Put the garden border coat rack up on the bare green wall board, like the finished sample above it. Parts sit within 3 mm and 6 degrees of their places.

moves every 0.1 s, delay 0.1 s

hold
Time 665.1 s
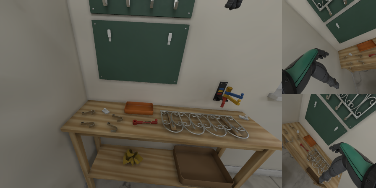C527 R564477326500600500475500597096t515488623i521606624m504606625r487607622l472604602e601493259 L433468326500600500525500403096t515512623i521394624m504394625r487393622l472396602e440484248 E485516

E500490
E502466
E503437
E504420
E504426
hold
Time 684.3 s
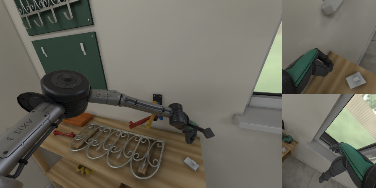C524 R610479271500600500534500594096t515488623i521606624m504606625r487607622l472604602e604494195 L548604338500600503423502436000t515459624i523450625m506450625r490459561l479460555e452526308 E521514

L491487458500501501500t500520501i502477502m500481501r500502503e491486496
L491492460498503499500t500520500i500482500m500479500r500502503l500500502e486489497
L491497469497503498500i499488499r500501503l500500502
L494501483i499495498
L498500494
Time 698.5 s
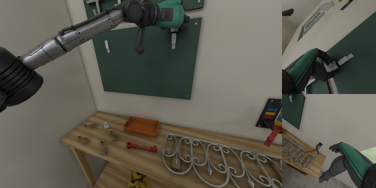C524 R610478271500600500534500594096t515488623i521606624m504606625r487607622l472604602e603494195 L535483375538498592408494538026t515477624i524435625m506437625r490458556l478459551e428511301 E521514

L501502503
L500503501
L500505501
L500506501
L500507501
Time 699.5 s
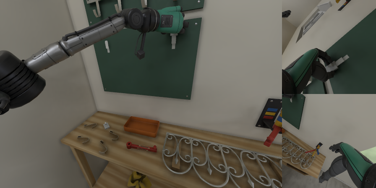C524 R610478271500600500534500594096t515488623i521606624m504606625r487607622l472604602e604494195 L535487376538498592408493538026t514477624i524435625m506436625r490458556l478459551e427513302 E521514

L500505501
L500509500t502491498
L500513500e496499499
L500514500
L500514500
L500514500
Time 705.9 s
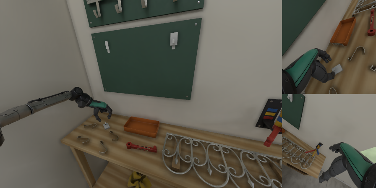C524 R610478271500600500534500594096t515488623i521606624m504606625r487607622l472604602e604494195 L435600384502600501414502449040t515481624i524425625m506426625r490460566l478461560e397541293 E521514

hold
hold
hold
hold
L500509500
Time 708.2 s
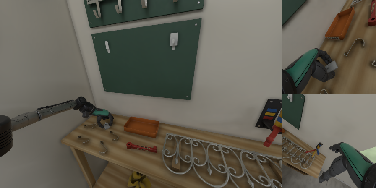C524 R610478271500600500534500594096t515488623i521606624m504606625r487607622l472604602e604494195 L435614385501600501414501449033t515479624i524430625m506431625r490460566l478461560e400546295 E521514

Lt500495500i500504500m500505500
Lt500495500i500504500m500505500
Lt500499500i500504500m500499500
Lt500498500i500499500m500501500
Lt500493499i500501500m500503499r500500499l501500499
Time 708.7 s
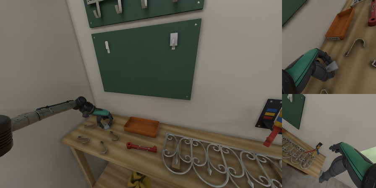C524 R610478271500600500534500594096t515488623i521606624m504606625r487607622l472604602e604494195 L435614385501600501414502449027t515478625i524435625m506436626r490460566l478461560e400546295 E521514

Lt501489498i499502499m500506498r500500497l501500497
L499501500i499504499m500505498
L500499500m500505498r500500497
L500496500i500504499r500500497l500500498
L500491500t500490498l500500498
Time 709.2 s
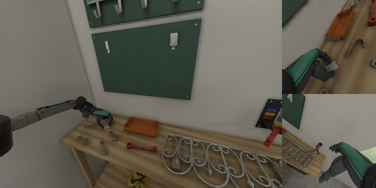C524 R610478271500600500534500594096t515488623i521606624m504606625r487607622l472604602e604494195 L435614384501600501414501449026t515477625i523435625m507436625r490460563l479461557e400546295 E521514

L500488500r500500497l500500498
L500486499r500500497l501499498
L500486499
L500488500r500499498l500499498
L500492500
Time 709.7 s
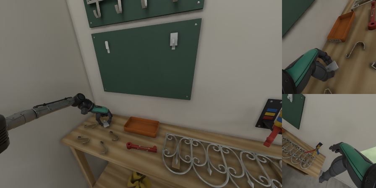C524 R610478271500600500534500594096t515488623i521606624m504606625r487607622l472604602e604494195 L435608384501600501414502449026t515476625i524435625m507436625r490460559l479460554e399544294 E521514

hold
L500498500r499499499l500499499
Le501496501
hold
Lr500498499
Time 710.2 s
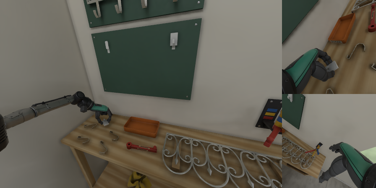C524 R610478271500600500534500594096t515488623i521606624m504606625r487607622l472604602e604494195 L435606384501600501414502449026t515476625i524435625m507436625r490459557l478458552e399543294 E521514

hold
L499499499
L498495497501497499500
L497490493502494497500
L495484488503491495500
L493477485504489493500
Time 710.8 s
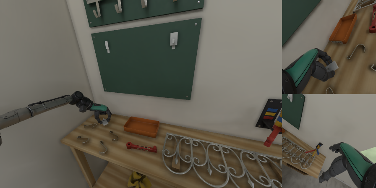C524 R610478271500600500534500594096t515488623i521606624m504606625r487607622l472604602e604494195 L434604383503600502416504446026t515476625i524435625m507436625r490457556l478458552e396542291 E521514

L491468481505485490500
L490460479506482487500
L489455480506480485500
L489453482506480484500
L490451485505480484500
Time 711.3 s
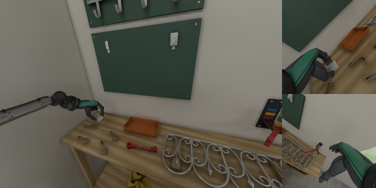C524 R610478271500600500534500594096t515488623i521606624m504606625r487607622l472604602e604494195 L430587375519597515437524426026t515476625i524435625m507436625r490457556l478458552e380543271 E521514

L491450489504480483500
L492450493504481482500e493509474
L492449495505482482500e495509480
L493448498504482481500e497506485
L495448502504482481500e498502491
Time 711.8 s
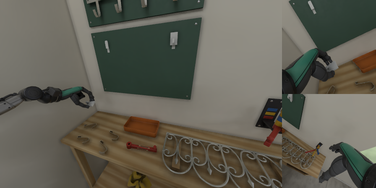C524 R610478271500600500534500594096t515488623i521606624m504606625r487607622l472604602e603494195 L426561370539586534476545414026t515476625i524435625m507436625r490457556l478458552e374547255 E521514

L497448505504483480500
L499450507504483480500
L501449511504484479500
L502450513504484479500
L503451516505484479500
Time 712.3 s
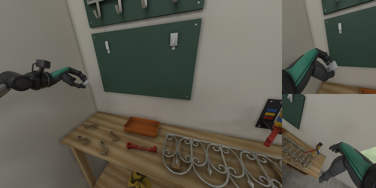C524 R610479271500600500534500594096t515488623i521606624m504606625r487607622l472604602e604494195 L425535373552567553519552417026t515476625i524435625m507436625r490457556l478458552e374547255 E521514

L505453517505484479500
L508455520504485478500
L509456522504485478500
L511459524505485478500
L514461525505485478500
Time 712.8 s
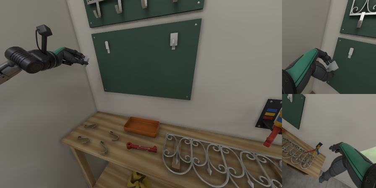C524 R610478271500600500534500594096t515488623i521606624m504606625r487607622l472604602e604494195 L428510384556541572558543431026t515476625i524435625m507436625r490457556l478458552e378541267 E521514

L517464527505485478500
L518467528504485478500e529477537
L520471528504486478500e532476535
L520475527505487479500e535477533
L519483523504489482500
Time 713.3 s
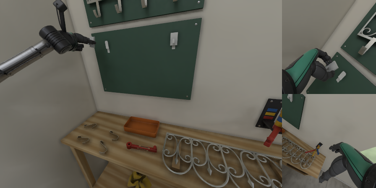C524 R610478271500600500534500594096t515488623i521606624m504606625r487607622l472604602e604494195 L436490398546515588586519452026t515476625i524435625m507436625r490457556l478458552e391530285 E521514

L515488518503491486500
L511492512502494490500
L507495508501496494500
L503498504501498497500
hold
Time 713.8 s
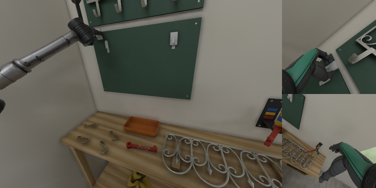C524 R610478271500600500534500594096t515488623i521606624m504606625r487607622l472604602e603494195 L443483406535501594594501465026t515476625i524435625m507436625r490457556l478458552e404524295 E521514

L500500500
hold
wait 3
L499500501
hold
hold
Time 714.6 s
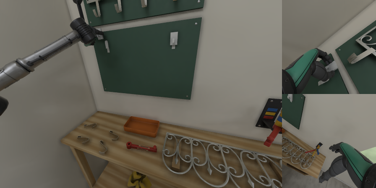C524 R610478271500600500534500594096t515488623i521606624m504606625r487607622l472604602e603494195 L443483407535500594594500465026t515476625i524435625m507436625r490457556l478458552e405524295 E521514

L500499500
hold
L501499499500499500500
L508501495500498502500
L516501494501498504500
L517501500
L513501508500499501500
